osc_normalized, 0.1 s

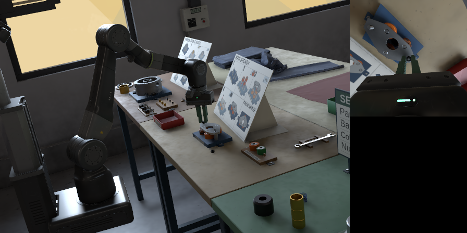R 558 140 71, -1 0 -100, -80 60 1, 13. Base. Camera 116 -1507 697, 18 93 -33, 95 -25 -17

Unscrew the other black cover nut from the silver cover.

[0.000, 0.000, 0.000, -0.009, -0.007, -0.004, 1.00, 0.000, 0.000, 0.000]
